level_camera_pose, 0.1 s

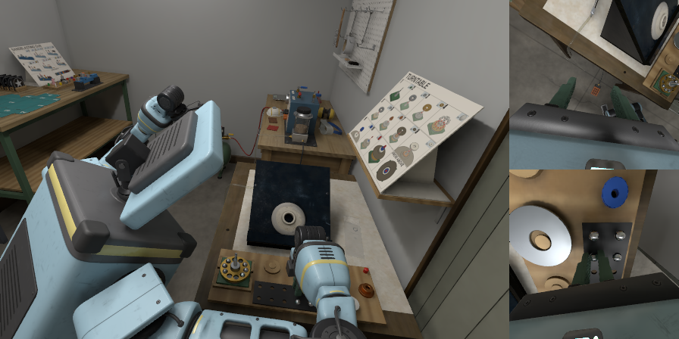R 189 726 528, 0 100 -1, 13 -1 -99, 15. L -178 476 942, 41 91 10, 25 -1 -97, 65. Base. Camera 756, 4 51 86, 100 -8 0
R547682382500600499513499401015 L456619485541591510525499403065 B500500500

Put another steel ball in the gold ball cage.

R547681382500600499513499401013
